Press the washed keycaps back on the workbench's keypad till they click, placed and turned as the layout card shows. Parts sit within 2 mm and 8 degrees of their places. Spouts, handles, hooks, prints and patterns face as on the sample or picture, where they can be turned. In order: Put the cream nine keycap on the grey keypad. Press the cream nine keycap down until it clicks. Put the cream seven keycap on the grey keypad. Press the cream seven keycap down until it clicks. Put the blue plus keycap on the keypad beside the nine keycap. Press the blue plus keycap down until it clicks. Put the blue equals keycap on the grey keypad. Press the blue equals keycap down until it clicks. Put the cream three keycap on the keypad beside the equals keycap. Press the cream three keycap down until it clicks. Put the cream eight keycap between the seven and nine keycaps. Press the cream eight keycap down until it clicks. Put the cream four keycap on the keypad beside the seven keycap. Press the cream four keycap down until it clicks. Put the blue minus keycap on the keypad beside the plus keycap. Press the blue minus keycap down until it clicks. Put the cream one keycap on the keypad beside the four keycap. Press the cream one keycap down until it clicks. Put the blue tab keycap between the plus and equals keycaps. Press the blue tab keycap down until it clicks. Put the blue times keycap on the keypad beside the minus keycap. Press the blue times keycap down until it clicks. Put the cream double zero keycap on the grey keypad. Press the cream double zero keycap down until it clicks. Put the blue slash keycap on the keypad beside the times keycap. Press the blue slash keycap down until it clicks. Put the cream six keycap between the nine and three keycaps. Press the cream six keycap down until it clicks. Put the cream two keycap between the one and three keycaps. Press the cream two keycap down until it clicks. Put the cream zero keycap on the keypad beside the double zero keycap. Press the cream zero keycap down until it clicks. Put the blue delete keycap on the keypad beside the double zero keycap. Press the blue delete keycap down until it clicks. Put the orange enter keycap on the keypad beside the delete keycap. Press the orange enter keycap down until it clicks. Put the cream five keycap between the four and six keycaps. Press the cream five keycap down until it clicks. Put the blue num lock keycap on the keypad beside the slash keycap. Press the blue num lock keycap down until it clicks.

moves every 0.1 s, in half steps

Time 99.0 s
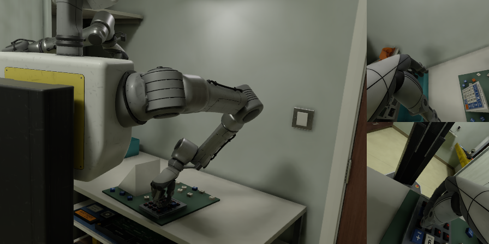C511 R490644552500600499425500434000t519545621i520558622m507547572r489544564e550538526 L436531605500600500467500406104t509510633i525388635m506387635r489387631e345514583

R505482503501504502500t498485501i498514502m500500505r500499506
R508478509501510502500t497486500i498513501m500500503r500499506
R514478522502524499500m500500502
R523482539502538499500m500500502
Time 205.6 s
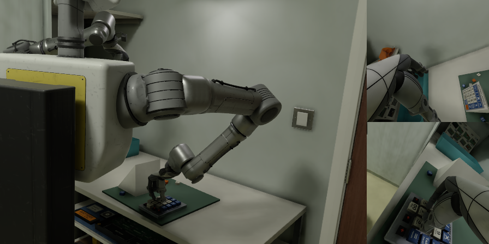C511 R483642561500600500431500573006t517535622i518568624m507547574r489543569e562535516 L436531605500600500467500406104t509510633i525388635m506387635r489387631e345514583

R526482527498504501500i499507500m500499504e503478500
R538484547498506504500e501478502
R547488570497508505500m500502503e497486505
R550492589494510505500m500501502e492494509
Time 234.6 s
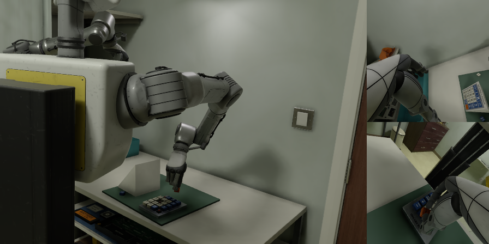C511 R501634570500600501476501403005t517535622i519565623m507548570r489545562e534528539 L436530605500600500467500406104t509510633i525388635m506387635r489387631e345514583

R460500411497408500500e466482519
R454506416497410500500
R452510423499414498500
R454514437499426498500
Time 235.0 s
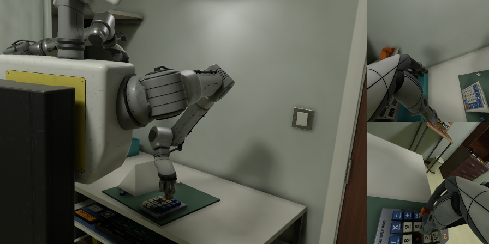C511 R492635553499600501537501407005t517535622i519565623m507548570r489545562e526523543 L436530605500600500467500405104t509510633i525388635m506387635r489387631e345515583

R462520450499440498500
R474522467499458498500t500505499
R486520481499474498500
R495512491498488501500
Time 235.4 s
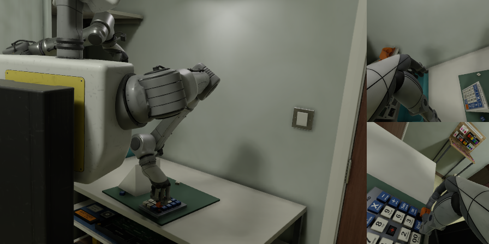C511 R486639546500600500565500424005t517536622i519565623m507548570r489545562e516524547 L436530605500600500467500406104t509510633i525388635m506387635r489387631e345515583

R499504496
R500500497500500500500
hold
hold
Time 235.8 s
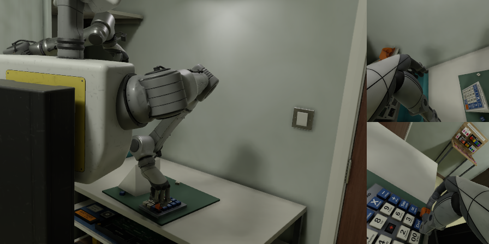C511 R486640546500600500567500425005t517536622i519565623m507548570r489545562e515524547 L436530605500600500467500406104t509510633i525388635m506387635r489387631e345515583

R502504499500508500500t499505498i500495498
R503510500500514500500
R503514500500512500500t500505498
R503512500t500505498
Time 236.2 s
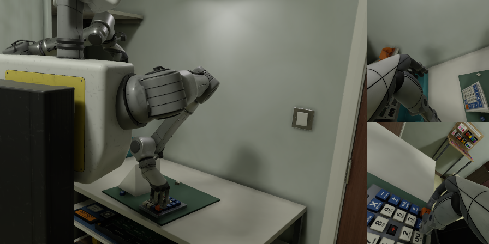C511 R486641546500600500562499421005t517536622i518565624m507548570r489545562e516527547 L436530605500600500467500405104t509510633i525388635m506387635r489387631e345515583

R502508499t500505498
R500504497t500504499i501496499
Rt500501500i500499500
R500500497t500499500i500501500
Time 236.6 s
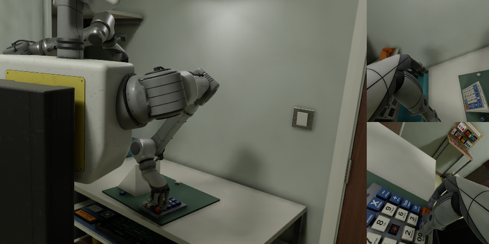C511 R486643547500600500561499421005t517536622i519565624m507548570r489545562e516528547 L436530605500600500467500406104t509510633i525388635m506387635r489387631e345515583

hold
Rt500498500i500502500
Rt500497500i500503500m500499504r500499504
Rm500500506r500499506
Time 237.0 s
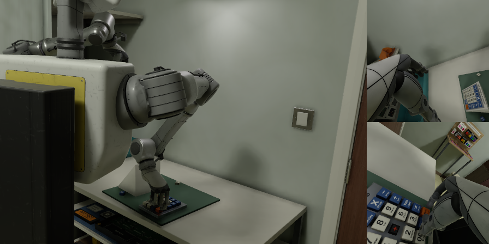C511 R486643547500600500561500421008t517534622i518567624m507547571r489545563e516528547 L436530605500600500467500406104t509510633i525388635m506387635r489387631e345515583

Rm500500507r500499506
Rm500500506r500499505
hold
R502496496
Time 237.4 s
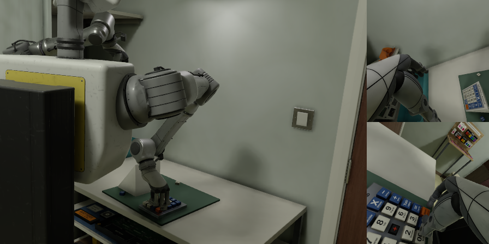C511 R486643547500600500561500421010t517532622i518569624m507547579r489543570e516528547 L436530605500600500467500406104t509510633i525388635m506387635r489387631e345515583

R502494496m500500501r500500501
R500490497t500502500i500498500m500500501
Rt501505500i500495500
R497496497
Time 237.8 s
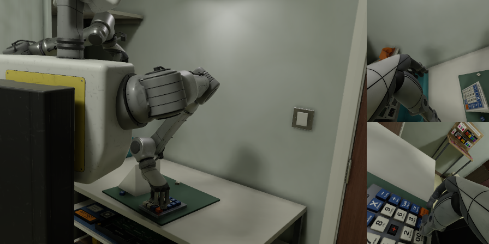C511 R486642547500600500561500421007t517534622i518567624m507547580r489543571e516527547 L436530605500600500467500406104t509510633i525388635m506387635r489387631e345515583

Rt501505500i501495500
R499500496t501505500i501495500
Rt501505500i501495500
R500504497t501505500i500495500
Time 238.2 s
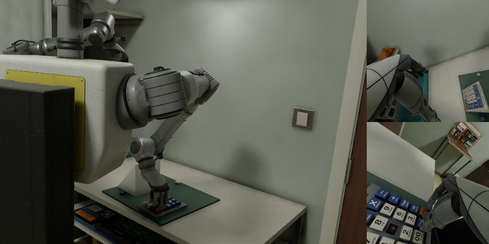C511 R485642546500600500561500421000t518540622i519561624m507547580r489543571e516527547 L436530605500600500467500406104t509510633i525388635m506387635r489387631e345515583

R500510497t501505500i500495500
R500514497t501505500i500495500
R502518499t500502499i500497499m500500499r500500499
R502524499t501505498i501495498m500500497r500500497
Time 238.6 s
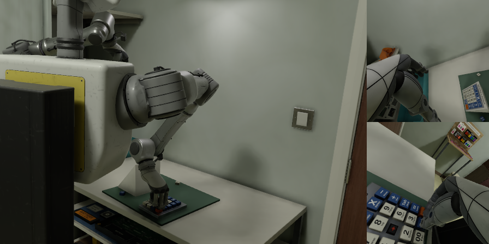C511 R486643546501600500561499421000t519544622i520557623m507547580r489543571e516528547 L436530605500600500467500406104t509510633i525388635m506387635r489387631e345515583

R500528500501500502500m500500496
R502528499t500504500r500500497
R502526499m500500497r500500497
Rt500504501i500497501m500500497r500500497
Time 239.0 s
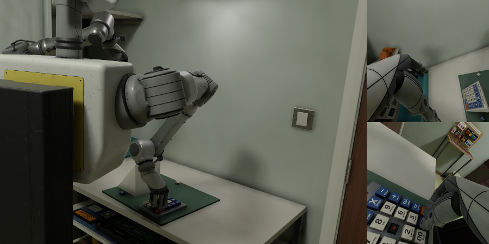C511 R485644546501600501561500421000t519544620i520555620m507547576r489543567e516529547 L436530604500600500467500406104t509510633i525388635m506387635r489387631e345515583

Rt500504501m500500497r500500497
Rt500504501m500500497r500501497
R502522499t500504500
R502502499t499500501i499502502m499500500r500500501
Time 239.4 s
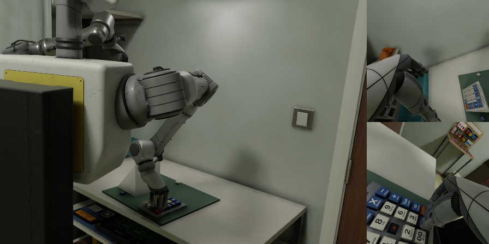C511 R485644546501600501561500421000t519544620i520555620m507547572r489544563e516529547 L436530604500600500467500406104t509510633i525388635m506387635r489387631e345515583

R500482497t498492502i498510503m500500505r500499505
R493474501t498487502i498516503m500500505r500499506
R483474502500496500500t498488501m500500503r500500506
R464480507502492496500m500500502
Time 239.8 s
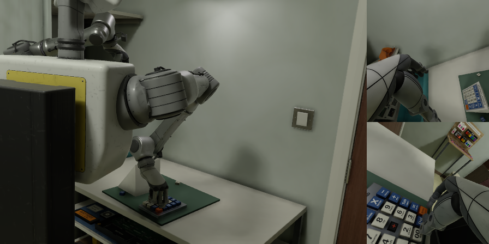C511 R485641547500600500561500421006t517535622i518567624m507547576r489543569e515526547 L436531605500600500467500405104t509510633i525388635m506387635r489387631e345515583

R446484517503488495500m500500504
R427490534506484495500e435524514
R416496546508482493500e438542508
R412502557508480493500e424550507
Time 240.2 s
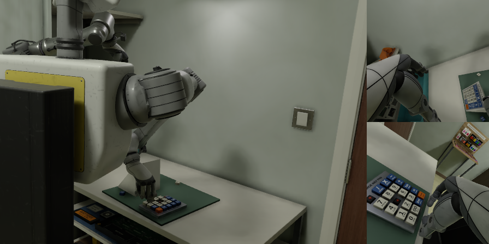C511 R473639552503600503568500427013t516530622i518571624m507547580r489544571e503529549 L436530605500600500467500405104t509510633i525388635m506387635r489387631e345514583

R416504568509478492500e406534504
R421510574510476494500
R427510581512476495500e404538496
R439518585512478495500e426564487
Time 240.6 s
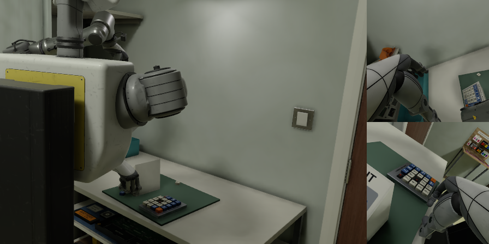C511 R454640570508599509580499440013t516530622i518571624m507547580r489544571e484536550 L436530605500600500467500406104t509510633i525388635m506387635r489387631e345514583

R448520584512480495500e436576481
R465522575512482495500e442572479
R479522561510484496500e452560478
R488522542509488498500e465548480
